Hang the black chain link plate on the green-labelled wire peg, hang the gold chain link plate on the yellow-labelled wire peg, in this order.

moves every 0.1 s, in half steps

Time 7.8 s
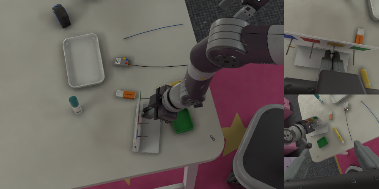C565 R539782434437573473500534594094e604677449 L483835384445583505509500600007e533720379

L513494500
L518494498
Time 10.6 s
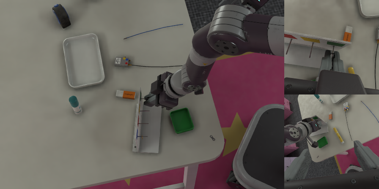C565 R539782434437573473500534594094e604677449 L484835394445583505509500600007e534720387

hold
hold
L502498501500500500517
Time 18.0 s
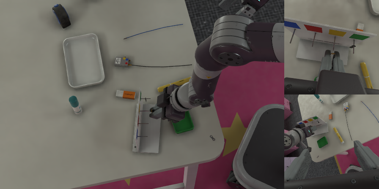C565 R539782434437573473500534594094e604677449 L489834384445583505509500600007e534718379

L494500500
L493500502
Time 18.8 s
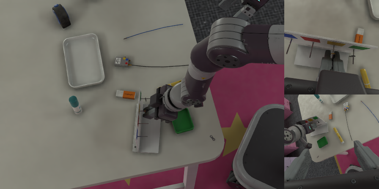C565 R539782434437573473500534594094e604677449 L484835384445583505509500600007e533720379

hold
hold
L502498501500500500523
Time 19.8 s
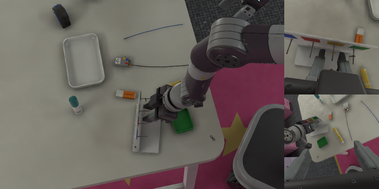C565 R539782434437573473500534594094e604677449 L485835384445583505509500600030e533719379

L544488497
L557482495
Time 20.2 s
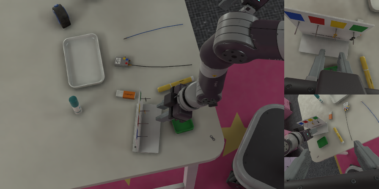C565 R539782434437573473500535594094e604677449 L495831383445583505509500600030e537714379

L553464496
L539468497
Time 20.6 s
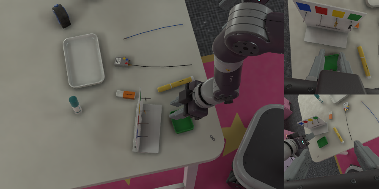C565 R539782434437573473500535594094e603677449 L504825383445583505509500600030e541708379

L507490498
hold
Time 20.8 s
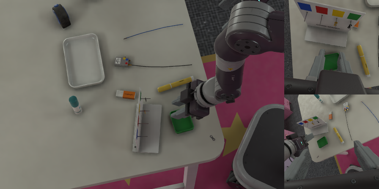C565 R539782434437573473500535594094e603677449 L505824383445583505509500600030e542707379

hold
hold
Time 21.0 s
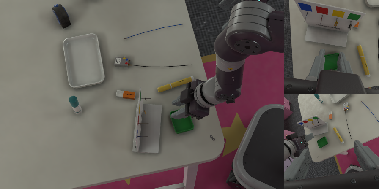C565 R539782434437573473500535594094e604677449 L505824383445583505509500600030e542706379

hold
hold
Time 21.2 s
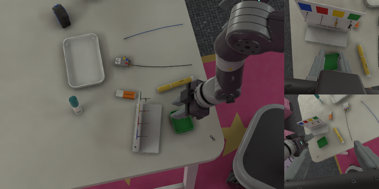C565 R539782434437573473500534594094e604677449 L505824383445583505509500600030e542706379

hold
hold
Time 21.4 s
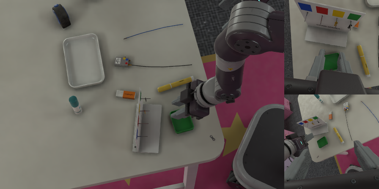C565 R539782434437573473500534594094e604677449 L505824383445583505509500600030e542706379

hold
hold
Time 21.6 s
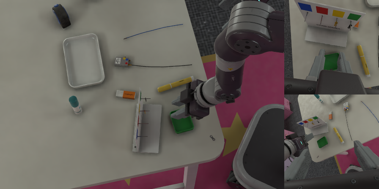C565 R539782434437573473500534594094e604677449 L505824383445583505509500600030e542706379

done
